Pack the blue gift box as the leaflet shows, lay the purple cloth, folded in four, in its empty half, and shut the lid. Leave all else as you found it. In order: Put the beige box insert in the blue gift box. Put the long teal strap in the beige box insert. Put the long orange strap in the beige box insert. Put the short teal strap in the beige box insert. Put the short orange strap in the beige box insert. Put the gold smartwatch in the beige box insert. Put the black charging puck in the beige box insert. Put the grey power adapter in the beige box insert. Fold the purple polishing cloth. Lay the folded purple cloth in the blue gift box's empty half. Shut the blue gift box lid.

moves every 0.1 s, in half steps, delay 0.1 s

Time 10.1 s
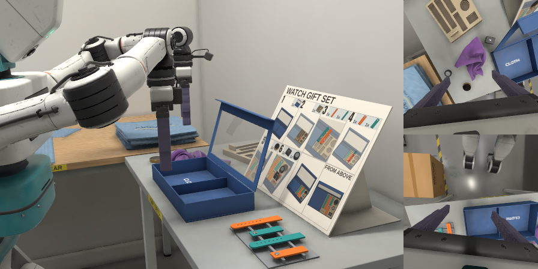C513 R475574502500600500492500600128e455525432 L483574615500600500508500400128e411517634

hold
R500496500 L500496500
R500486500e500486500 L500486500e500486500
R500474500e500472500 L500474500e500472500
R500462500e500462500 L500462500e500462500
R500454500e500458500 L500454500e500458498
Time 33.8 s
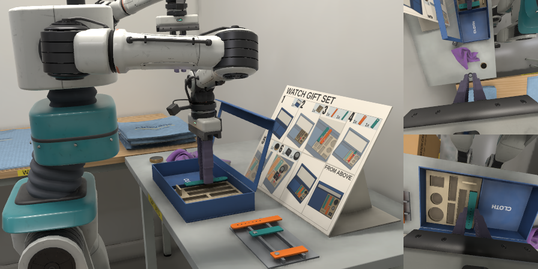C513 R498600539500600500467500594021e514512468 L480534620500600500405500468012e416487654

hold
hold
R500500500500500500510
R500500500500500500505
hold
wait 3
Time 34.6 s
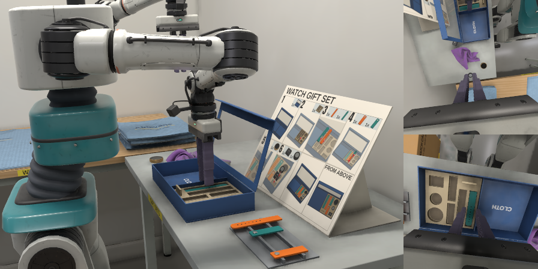C513 R498601539500600500467500594031e514512468 L480534620500600500405500468012e416487654

hold
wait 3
R501474496500506500510
R503454488500516500500
R510462471500544500500 L500500500
R514482453500572502500
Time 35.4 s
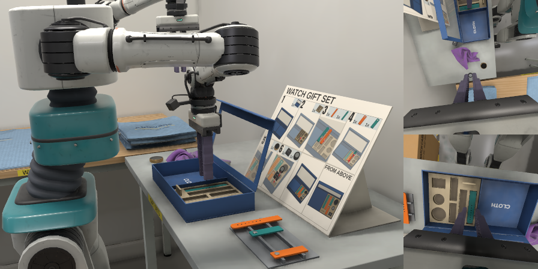C513 R498595537501600500473500596027e515509466 L480534620500600500405500468012e416487654

R517492444500586500500e500492439
R518494440500590500500e498490437
R518494440500592500500
R518496438500592500500
R518496438500592502500
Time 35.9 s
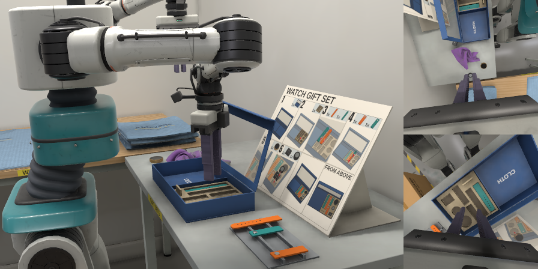C513 R503592522500600500550500586036e514507450 L480534620500600500405500468012e416487654

R520496440498592502500
R522496440498592500500
R523498442500592500500e479498441
R525500443500592500500e477496445
R529500443498592500500e476498449
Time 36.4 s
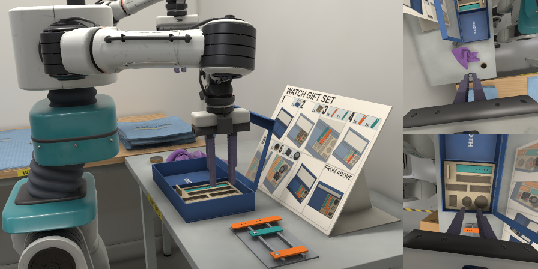C513 R508591505500600500599500515036e509508432 L480534620500600500405500468012e416487654

R533504446498592500500e476500453
R537508450500590500500
R538514454500588500500
R538518458498584500500
R534518468498568500500
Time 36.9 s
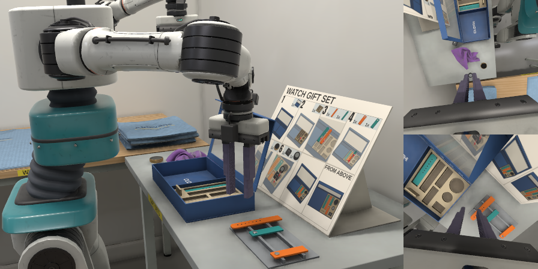C513 R518593491500600501574501433036e502509419 L480534620500600500405500468012e416487654

R527518477500552498500
R520516484500540498500
R513510490500528500500
R507504495500514500500
R502502498
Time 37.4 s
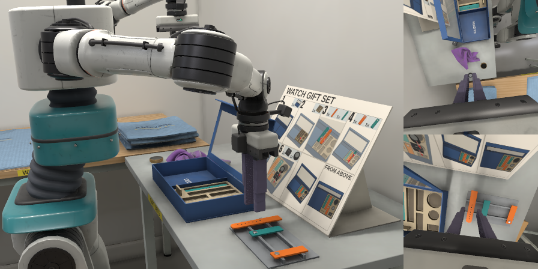C513 R524597484500600500534500406036e499511416 L480534620500600500405500468012e416487654

hold
hold
hold
R500518502
R500534502498500500500e508508513
R500534500
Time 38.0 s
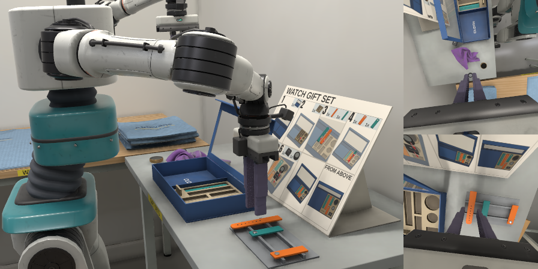C513 R525600484500600500533500405036e500512416 L480534620500600500405500468012e416487654

R502526500
R500520500
R500514500
hold
hold
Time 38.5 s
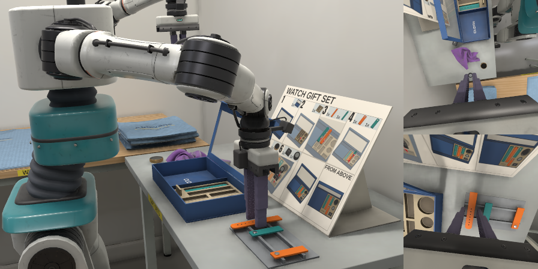C513 R525606484500600499533499405036e501514418 L480534620500600500405500468012e416487654

hold
R500500500500500500474
hold
hold
hold
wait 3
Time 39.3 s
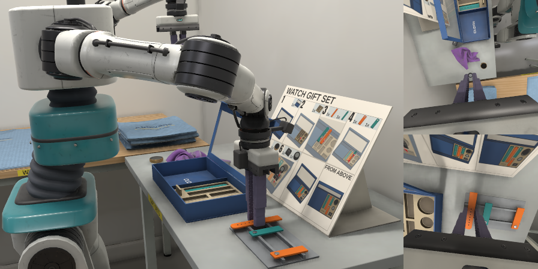C513 R525606484500600499533499405021e501514418 L480534620500600500405500468012e416487654

hold
R494478501500492500500
R488456500500480500500
R475454503500456500500
R463462507500434500500
R458468515500422502500e502478500
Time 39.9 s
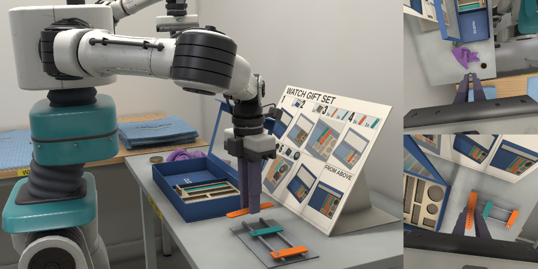C513 R521598485501600500555499417021e499511416 L480534620500600500405500468012e416487654

R459474523500416502500
R462480531500416502500
R467486538500416500500
R472490543500416500500
R474492547500416502500
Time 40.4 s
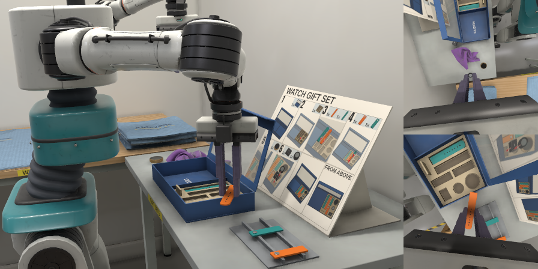C513 R510592493501600500598499483021e502508419 L480534620500600500405500468012e416487654

R476496549500416502500e524492547
R478498550502416500500e524488551
R477498552502414500500e522496551
R479500552502414500500e520500553
R481502552500416500500 Le498498500
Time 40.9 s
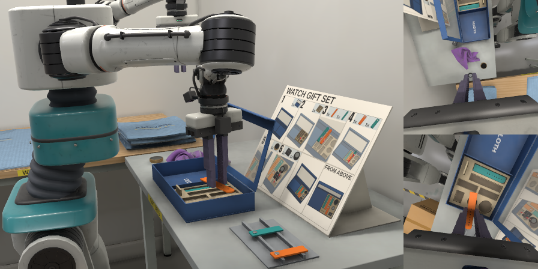C513 R504591506500600500584500554021e509506433 L480534620500600500405500467012e416487654

R485502555500416500500
R487504555500416500500
R489508555500416500500
R493510554502418500500
R498514550502422500500
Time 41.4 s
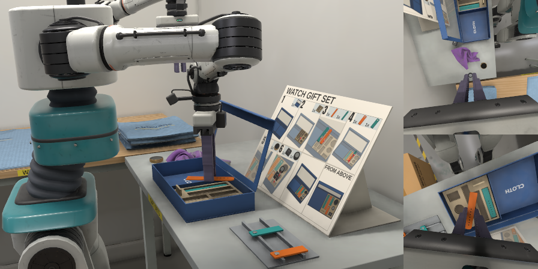C513 R500592522500600500510500599021e514506450 L480534620500600500405500468012e416487654

R501520540500438500500
R502526529500458500500
R500530516502478500500
R499530504
R500518500
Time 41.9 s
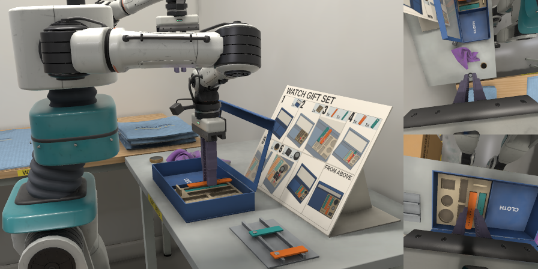C513 R500598531499600500468500595021e515510460 L480534620500600500405500468012e416487654

R500506500500500500500
hold
hold
hold
R504502501501500494500
R504506501503498488500
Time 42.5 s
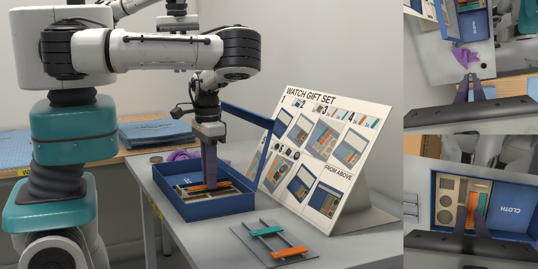C513 R500601531500600501468500595021e515511460 L480534620500600500405500468012e416487654

R502510502503498488500
R502512500503500492500
R498508500
R494502497
hold
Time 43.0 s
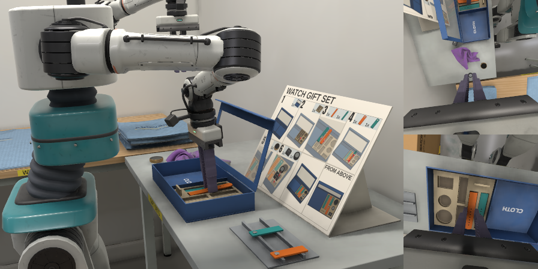C513 R500603531507600503467500594021e515512460 L480534620500600500405500468012e416487654

hold
R500500500
hold
R500500500500500500510
R500500500500500500505
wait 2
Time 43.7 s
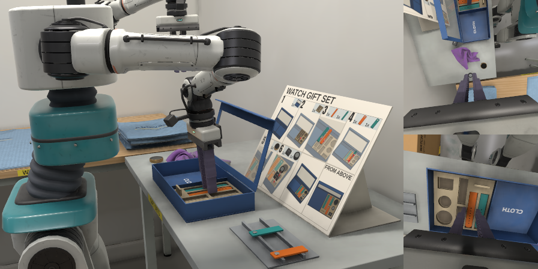C513 R500603531507600503467500594031e515512460 L480534620500600500405500468012e416487654

hold
hold
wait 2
R500472500500500500510
R503448494500508500500
R507454473500536502500
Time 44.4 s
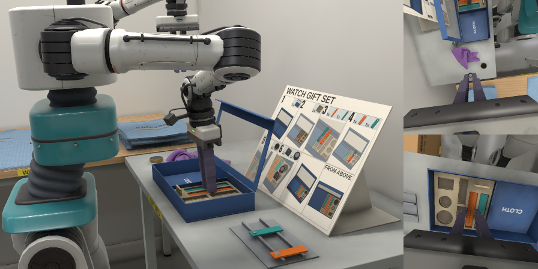C513 R500602531507600503467500594026e515511460 L480534620500600500405500468012e416487654

R514470451500566502500
R518484438500584502500e493490445
R518494434500592502500e491494442
R520498434499594504500e487498440
R522500434499594504500e486506436
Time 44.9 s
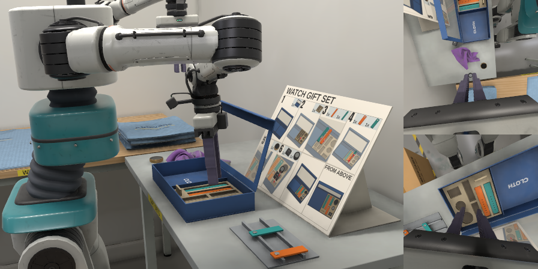C513 R503593519507600499520499598036e513506447 L480534620500600500405500468012e416487654

R522502434500594502500e482506435
R522502434502594500500e478504437
R526502437502594500500e474504438
R530504439502594502500e471506440
R532506442502594500500e471504446
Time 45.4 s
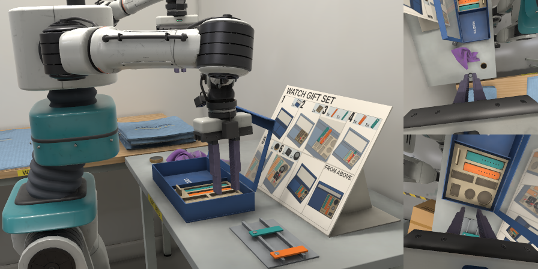C513 R510593499502600497594500535036e507508428 L480534620500600500405500468012e416487654

R533506444500592500500
R537506444500592500500
R537508446502594498500
R539510450502590498500
R538510454500584498500
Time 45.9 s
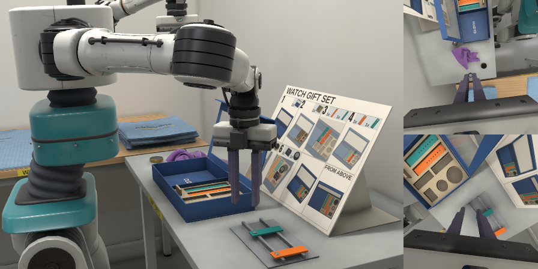C513 R520595483499600499585500448036e498509415 L480534620500600500405500468012e416487654

R531508462500570498500
R524506471500554498500e489496489
R517506478500540498500
R514504486500528498500
R507502493500514500500
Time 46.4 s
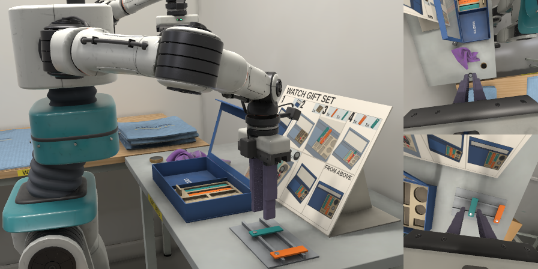C513 R528597474500600500539500408036e494510409 L480534620500600500405500468012e416486654

R502500498500504500500
hold
hold
hold
R500518500
R498534500498500500500
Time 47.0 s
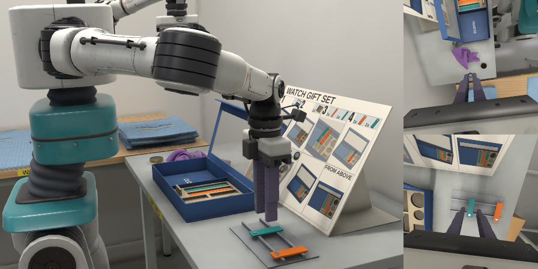C513 R529597473500600500533500406036e494510409 L480534620500600500405500467012e416486654

R498534500
R500526500
R500520500
R502514500
hold
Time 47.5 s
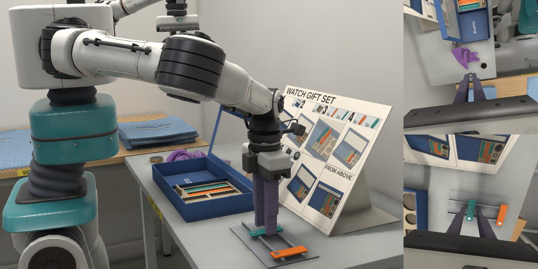C513 R529605473500600499533500405036e495513410 L480534620500600500405500468012e416486654

hold
hold
R500500500500500500474
hold
hold
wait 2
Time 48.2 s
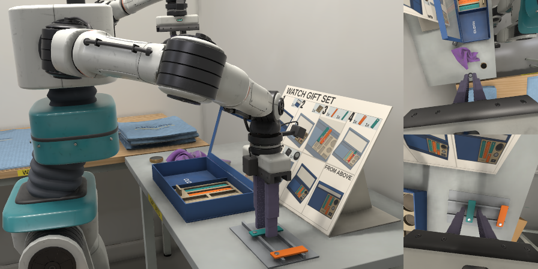C513 R529606473500600499533499406036e495513411 L480534620500600500405500468012e416486654

hold
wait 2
R496480503500492500500
R491464509500478500500
R483468520500454500500
R476478529500434500500
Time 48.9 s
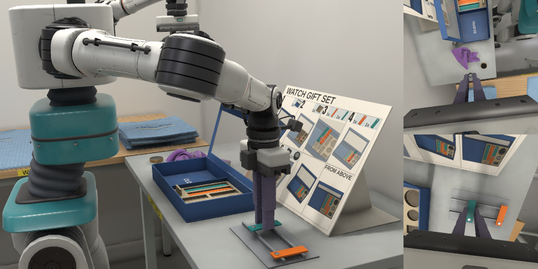C513 R528602473500600500540500408021e494512410 L480534620500600500405500468012e416486654

R473482535500422500500e514490516
R471482537500416500500e516488518
R469484538500416502500e518488520
R471484541500416502500
R470486543500416502500
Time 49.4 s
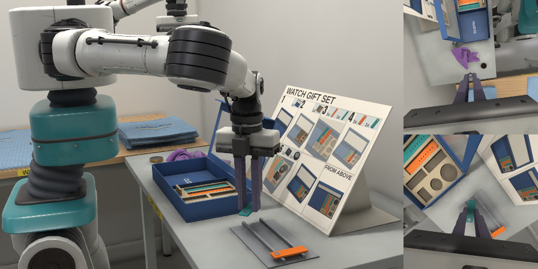C513 R521597482501600500588499453021e498509414 L480535620500600500405500468012e416487654

R472486543502416500500
R474486545502416500500
R476488547500416500500
R478492550500416502500e528492546
R479494552500414502500e526488550
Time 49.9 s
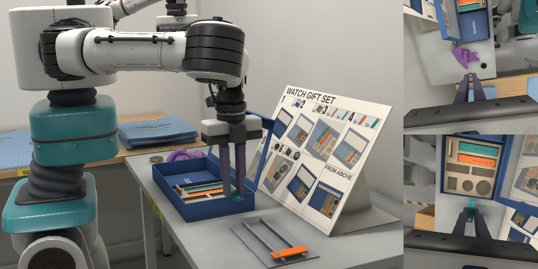C513 R513593495501600500592499540021e504508423 L480534620500600500405500468012e416487654

R483496554500414500500
R487498557502416500500
R490500559502416500500
R494502560500416500500
R498508560500418500500
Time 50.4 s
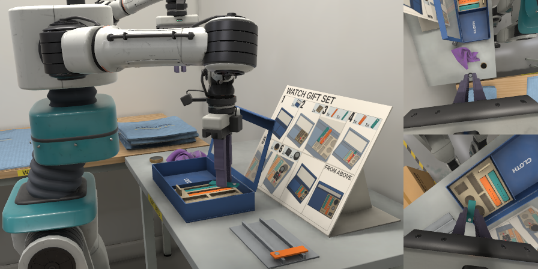C513 R509592509500600500541500591021e511507438 L480534620500600500405500467012e416487654

R501514557502424500500e513504560
R502520545502440498500
R504526533502456498500
R502530518500476500500
R499530506
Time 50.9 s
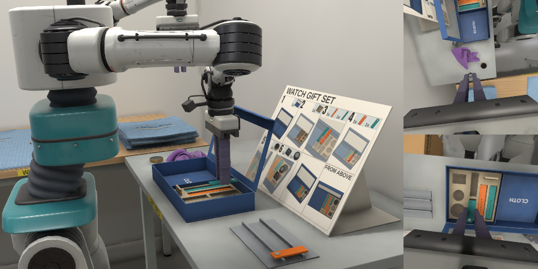C513 R509596524500600500473500596021e514509452 L480534620500600500405500468012e416487654

R500518500
R500506498
hold
hold
hold
R502502500503500492500
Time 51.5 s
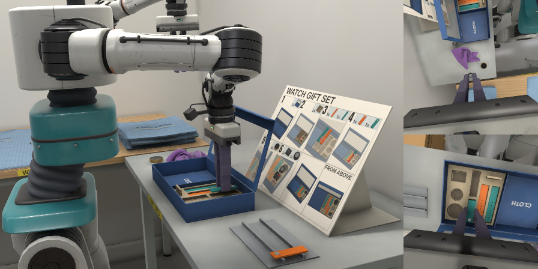C513 R509601525500600500467500594021e514511454 L480534620500600500405500468012e416487654

R502506500506502485500
R502510500506502487500
R502512500503500490500
R498508498
R494502497
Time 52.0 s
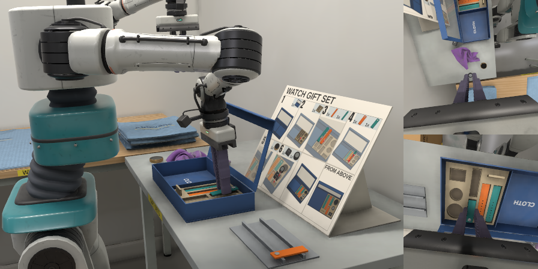C513 R509603525509599503468500595021e514512453 L480534620500600500405500468012e416487654

hold
hold
hold
R500500500500500500510
R500500500500500500505
hold
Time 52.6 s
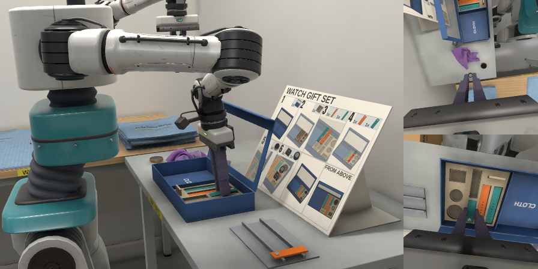C513 R508603525510599504468500595021e514512452 L480534620500600500405500468012e416487654

hold
hold
hold
hold
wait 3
R500476500500500500510
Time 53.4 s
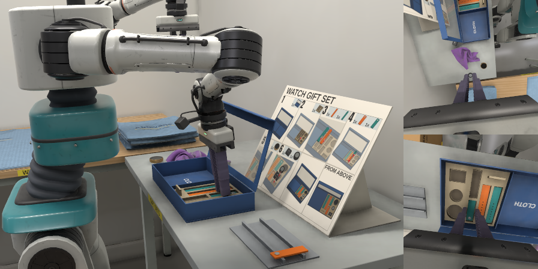C513 R508603525510599504468500595026e514512452 L480534620500600500405500468012e416487654

R503454494
R512454467500500502500
R524468435
R533484411498500504500
R537496400498500504500
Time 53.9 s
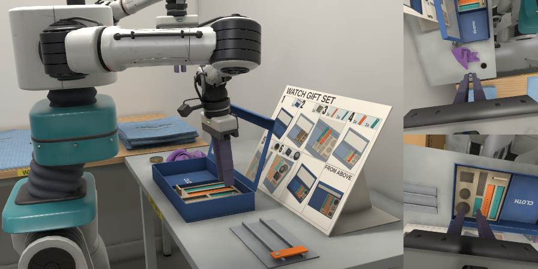C513 R511594518509599504468500595036e512507443 L480534620500600500405500468012e416487654

R539502396498500504500e461490408
R540504394497500506500
R539506396
R537508396498500504500
R539508396498500504500
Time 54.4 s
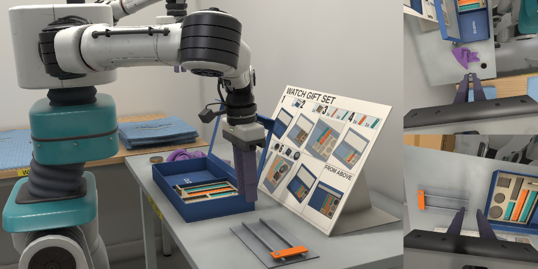C513 R521594492505600503468499595036e501505417 L480534620500600500405500467012e416486654

R539508396498500504500
R537508400496500503500
R536508406496500503500
R530506423
R522504440498500502500
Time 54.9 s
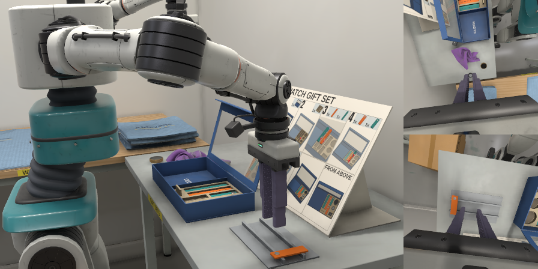C513 R531596463502600501468500595036e488507403 L480534620500600500405500468012e416486654

R518504456
R512504469
R506502485
hold
hold
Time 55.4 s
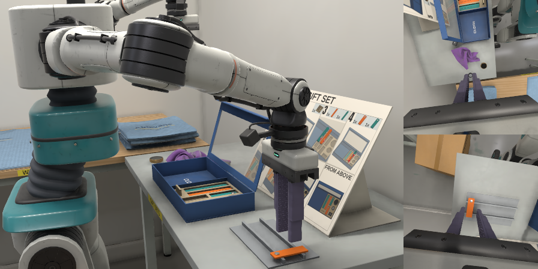C513 R536597449500600500467500595036e484507400 L480534620500600500405500468012e416486654

hold
hold
R500518498
R500534498502500502500e509502505
R498534498
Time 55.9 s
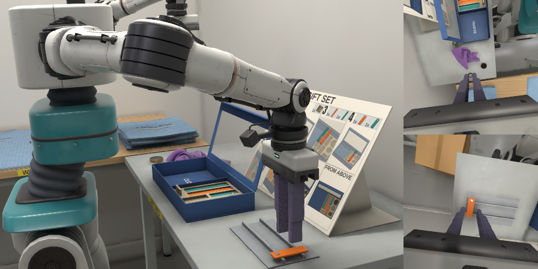C513 R537599449501600500468500595036e484508400 L480534620500600500405500468012e416486654

R500524498
R498520498
R500514500
hold
R500502500
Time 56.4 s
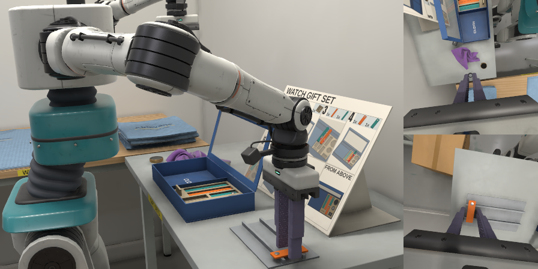C513 R536605449499600500468499595036e486509402 L480534620500600500405500468012e416487654

hold
hold
R500500500500500500474
hold
hold
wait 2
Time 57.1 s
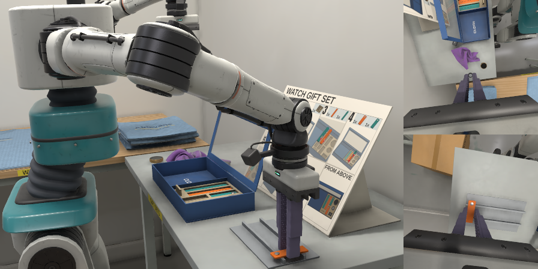C513 R536606449499600501468499595021e486509402 L480534620500600500405500468012e416487654

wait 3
R495482507500508500500
R488464517500522500500
R478468533500544500500
R465482550500566500500
R460488559500578500500
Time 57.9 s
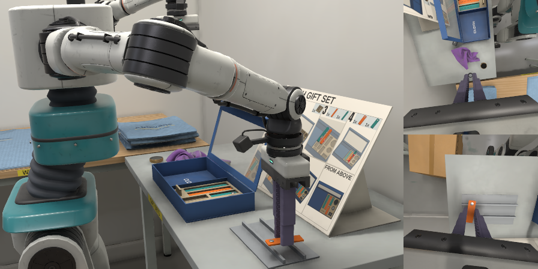C513 R534601453500600501486499599021e485508401 L480534620500600500405500468012e416487654

R458488563500584502500e520494515
R456486563500586502500e524494519
R456486563500586500500e522496521
R456488565502586500500e527496528
R456488565502586500500
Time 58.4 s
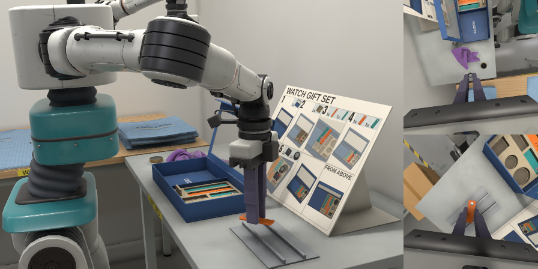C513 R522597470500600500561500580021e491507406 L480535620500600500405500467012e416487654

R456488565500586500500
R456488565500586500500
R456488565502586500500
R456490565502586500500e536502549
R455492567502586500500e537500559
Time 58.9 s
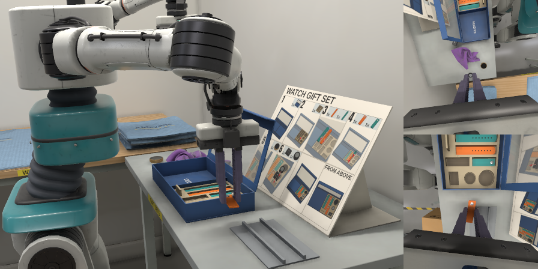C513 R510593488501600500600499509021e500507416 L480534620500600500405500468012e416487654

R455492567502586500500e536504563
R453496567500586502500e534510567
R456500565500586502500e531512574
R457506565502584500500
R460514559502578498500
